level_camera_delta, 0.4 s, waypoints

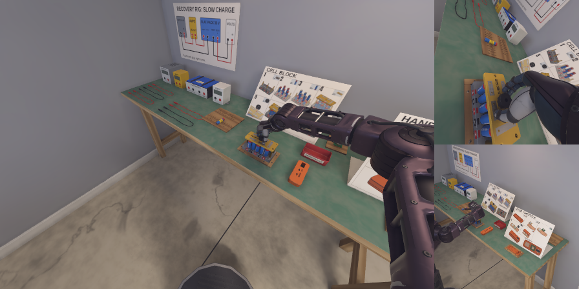R 200 434 485, 1 100 -1, -11 1 99, 38, tips 12 14 105, 20 65 105, 5 65 105, -8 34 53, -18 33 47. Base. Camera 528, 0 70 72, 100 0 0

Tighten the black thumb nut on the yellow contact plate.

R501499501500421501499t500500500i500499500m500500500r500500502l500500501 B500500500
